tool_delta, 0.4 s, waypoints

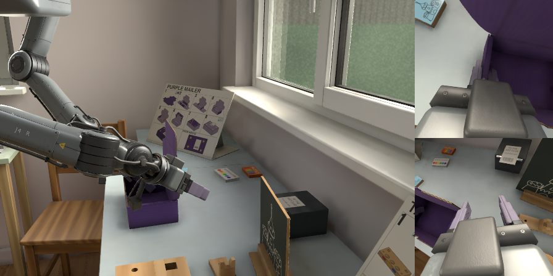R -37 380 839, 59 59 55, 68 0 -73, 66. L -191 499 1122, 62 76 17, 26 0 -97, 13. Base. Camera 525, 0 29 96, 100 1 0

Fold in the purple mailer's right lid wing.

R507481510509502493500 L499499504500504499491 B500500500
